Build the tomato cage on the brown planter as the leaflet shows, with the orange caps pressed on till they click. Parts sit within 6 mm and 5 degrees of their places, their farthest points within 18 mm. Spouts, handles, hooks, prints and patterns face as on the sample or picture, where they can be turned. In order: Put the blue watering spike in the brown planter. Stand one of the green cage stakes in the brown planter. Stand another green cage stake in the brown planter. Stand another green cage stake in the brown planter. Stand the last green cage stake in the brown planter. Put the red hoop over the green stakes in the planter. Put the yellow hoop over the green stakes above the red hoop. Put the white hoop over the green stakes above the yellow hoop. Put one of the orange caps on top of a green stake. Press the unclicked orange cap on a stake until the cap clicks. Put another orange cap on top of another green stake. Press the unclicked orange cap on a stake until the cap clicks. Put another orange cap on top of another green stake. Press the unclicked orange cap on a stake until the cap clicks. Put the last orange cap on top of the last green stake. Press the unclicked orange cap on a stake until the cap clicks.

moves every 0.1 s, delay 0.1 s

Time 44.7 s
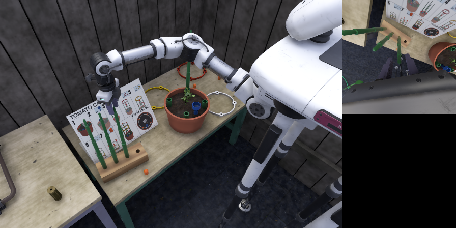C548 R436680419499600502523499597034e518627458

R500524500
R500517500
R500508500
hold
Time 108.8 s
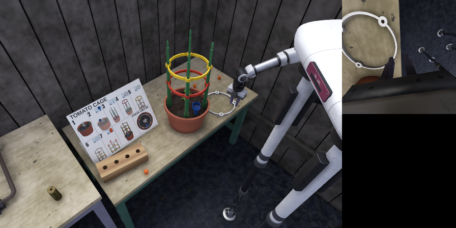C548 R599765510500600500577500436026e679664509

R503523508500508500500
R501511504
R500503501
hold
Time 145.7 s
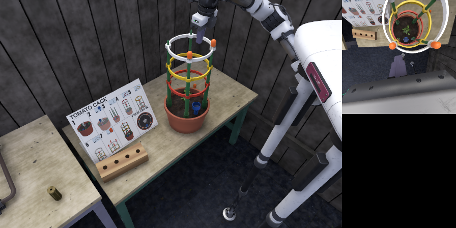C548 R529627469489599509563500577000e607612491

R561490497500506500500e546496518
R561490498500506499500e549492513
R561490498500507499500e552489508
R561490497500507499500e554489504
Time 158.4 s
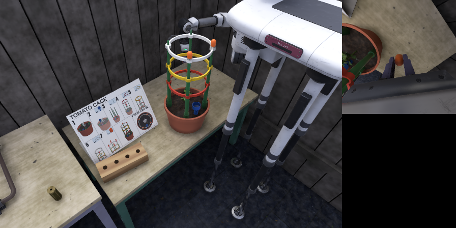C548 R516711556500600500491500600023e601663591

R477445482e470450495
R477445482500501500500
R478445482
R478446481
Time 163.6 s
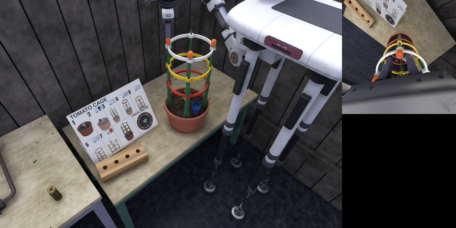C548 R493636497499600500494500600036e546612562

hold
hold
hold
R500502500
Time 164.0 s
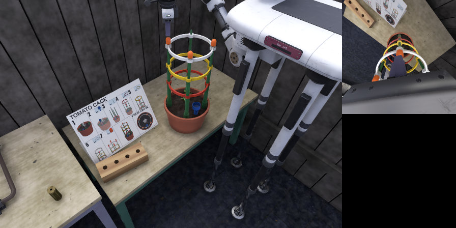C548 R493636497499600500494500600000e546612562

R500506500
R500511500
R499513500
R499512500500500499500
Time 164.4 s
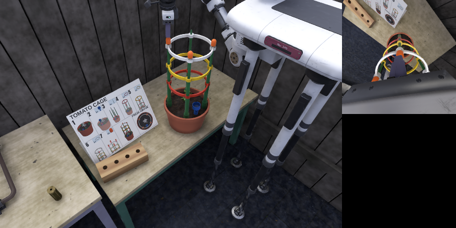C548 R493638497499600500494500600000e546613562

R499514500
R498516501500500498500
hold
hold
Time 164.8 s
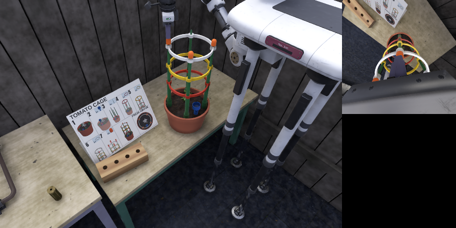C548 R493639497500600500494500600000e546613563

hold
hold
R498517501
R498519501
hold
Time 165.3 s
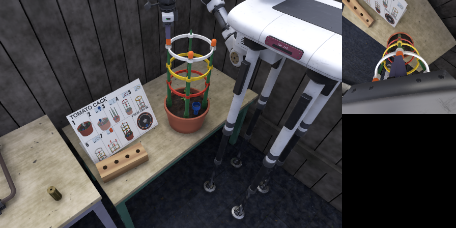C548 R493639497500600500494500600000e546614562

hold
hold
R499509502
R499498502e498502500
R499484501
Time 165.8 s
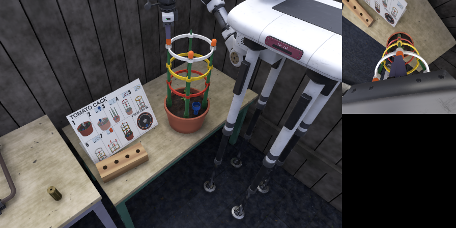C548 R493639497501600500494500600000e546613562

R498474501500499501540
R494485504500499502540
R486508509499499503540
R475530515499499505540
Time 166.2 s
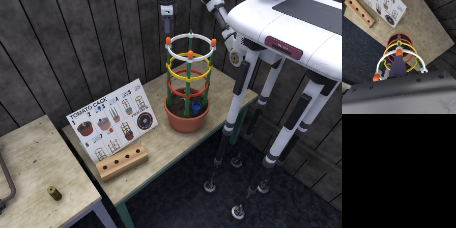C548 R491633498499600500493500600000e545612560

R469543518499499507540
R467549520499499508500
R466551520499498508500
R466551521499498508500
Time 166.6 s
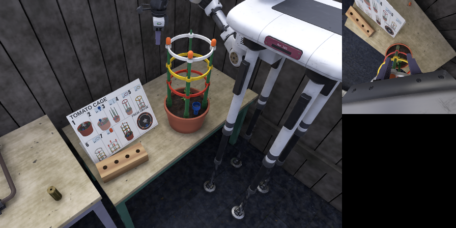C548 R478651506490599499491500600041e544621567

R466551521499499508500e498535517
R466551520498499509500
R465551520498498509500
R465550521499498508500
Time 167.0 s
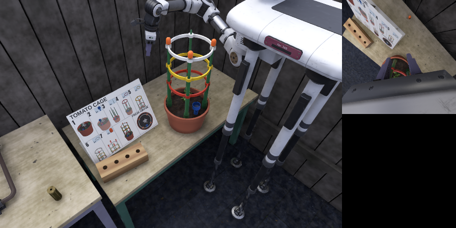C548 R464673515478598496488501599041e543635574

R465550521499499508500
R465550521499499508500
R465550521499499509500
R466551521499499509500
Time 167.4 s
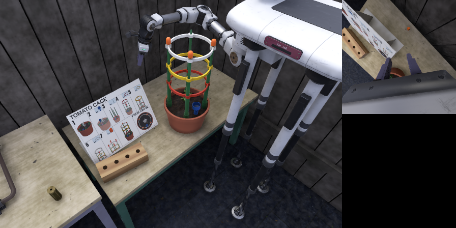C548 R449694524468595494485501599041e542649578

R466551520499498509500
R466552519499498508500
R467553517499499508500
R469554515499499509500
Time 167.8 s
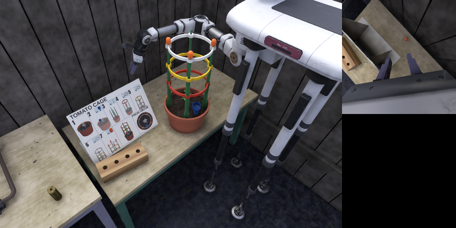C548 R435716532458590492482500598041e541663578

R470555514498499509500
R471556513498499508500
R472557511498499508500
R473558509499499509500
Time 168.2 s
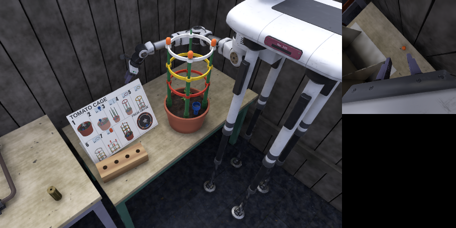C548 R423740537448585489479501598041e539679576

R475558507499499509500
R478554505498499508500
R481548505498499507500
R486535504499500505500
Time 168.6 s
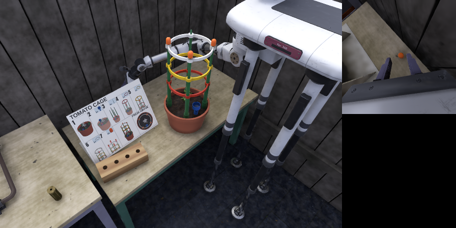C548 R414763539439578485477500597041e536695569

R491523502500500503500
R495511501
hold
hold
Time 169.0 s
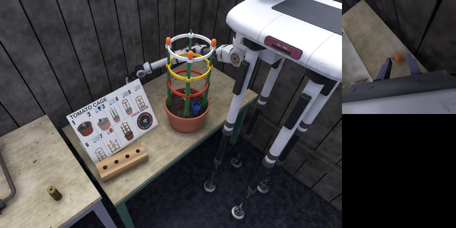C548 R411772540436575484476500597041e534701564

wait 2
R499507497
R498514494500499500500
R496521493
R494524495500499500460
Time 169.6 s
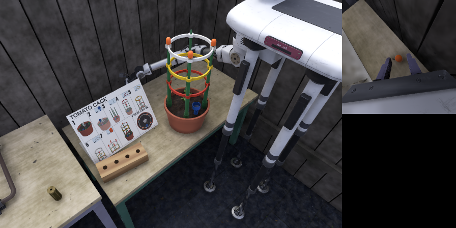C548 R410774539436575484476500597041e533702562

R494521497500500500500
R496515498
R497507499
R499502500
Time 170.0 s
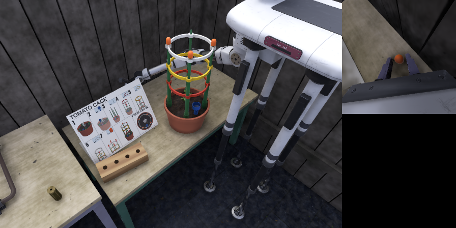C548 R408783537436576484475500597029e529706556

hold
hold
R500491500
R502479500
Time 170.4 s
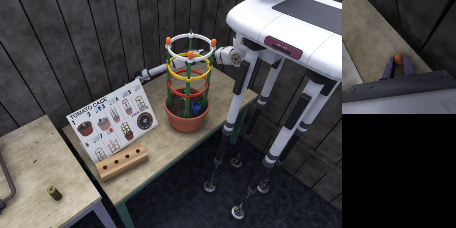C548 R408783537436576484475500597022e529706556

R508464500500498500500
R516456499500496500500
R527451499500493500500
R536450498500491500500
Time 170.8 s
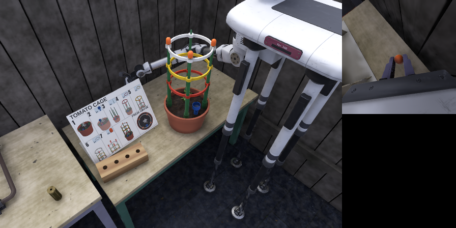C548 R412768537437575482472500596022e534701564

R540450498500490500500
R541450497500490500500
R541449497499490500500
R540449497499490499500
